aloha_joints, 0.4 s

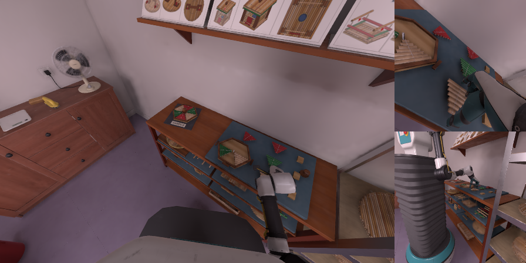R joints -10 12 106 -9 -65 36, 383 -336 853, -1 0 -100, 87 -49 -1, 62, tips 15 -5 124, 15 100 125, 6 44 74, -10 40 66, -21 39 60. Torso joints 460. Base. Camera 67 5 1559, 65 8 -75, 12 -99 0
[-0.182, 0.210, 1.854, -0.157, -1.136, 0.632, 0.65, 0.015, -0.005, 0.124, 0.015, 0.100, 0.125, 0.006, 0.044, 0.074, -0.010, 0.040, 0.066, -0.021, 0.039, 0.060, 0.460, 0.000, 0.000, 0.000]

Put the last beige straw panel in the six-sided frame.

[-0.184, 0.203, 1.832, -0.165, -1.111, 0.635, 0.64, 0.015, -0.005, 0.124, 0.015, 0.100, 0.125, 0.006, 0.044, 0.073, -0.010, 0.040, 0.065, -0.021, 0.039, 0.060, 0.460, 0.000, 0.000, 0.000]
